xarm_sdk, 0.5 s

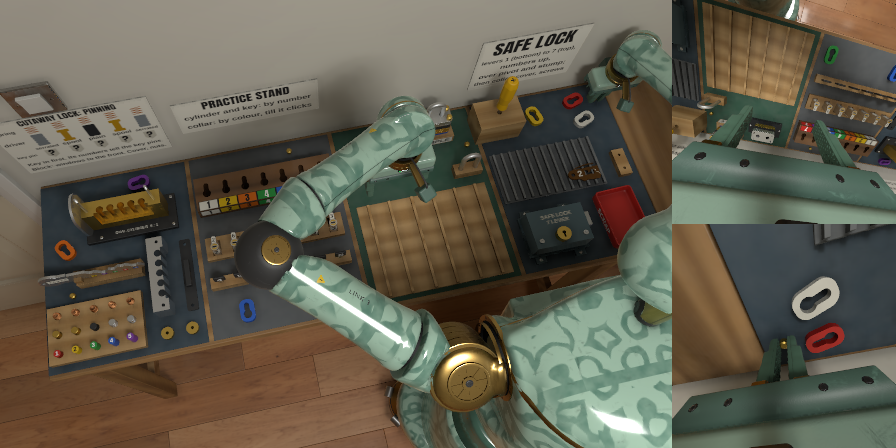R 643 -339 11, 14 -1 -99, 0 100 -1, 11. L 419 234 248, 0 -1 -100, -1 100 -1, 84. Base. Camera -15 434 1258, 35 -7 -93, -21 -98 0
right.set_servo_cartesian([643.1, -339.4, 11.2, -179.3, 7.9, -180.0])
right.set_gripper_position(83)
left.set_servo_cartesian([419.2, 233.8, 248.4, -179.3, 0.3, -179.6])
left.set_gripper_position(651)
base.move(0.0, 0.0, 0.0)

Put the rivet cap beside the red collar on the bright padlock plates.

right.set_servo_cartesian([642.5, -335.1, 50.4, -179.3, 7.9, -180.0])
right.set_gripper_position(2)
left.set_servo_cartesian([419.2, 233.9, 248.3, -179.3, 0.3, -179.6])
base.move(-0.1, 0.1, 0.0)
